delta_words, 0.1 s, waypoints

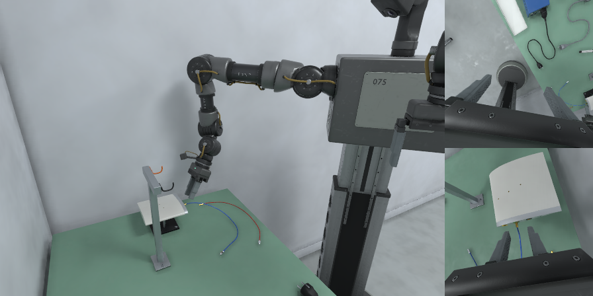R -131 588 943, -39 85 -36, -44 17 88, 36. L 404 232 483, 0 100 0, -95 0 30, 110. Base. Camera 696, 0 38 92, 100 0 0

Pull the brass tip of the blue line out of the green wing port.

R up 1 near 2 tipaway 0 close 3 L right 1 B500500500
